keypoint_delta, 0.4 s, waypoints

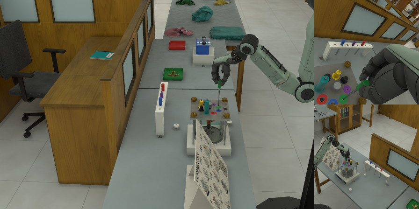R 283 792 1629, -4 100 4, -57 -6 82, 8, tips 19 43 148, 31 71 150, 8 71 149, -13 51 67. Base. Camera 1151, -1 49 87, 100 3 0

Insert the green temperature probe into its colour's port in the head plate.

R503564505496500507505501493t501510497i499494498m501495498r500500500 B500500500
